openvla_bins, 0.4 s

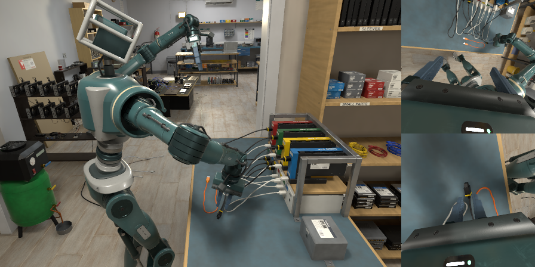R 84 270 995, -19 88 44, -95 -27 13, 22. L -6 -326 1241, 18 98 -3, -10 -1 -99, 110. Base. Camera 1514, -3 -92 -39

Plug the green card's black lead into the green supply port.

128 131 129 128 128 128 50 128 128 128 128 128 128 255 128 128 128
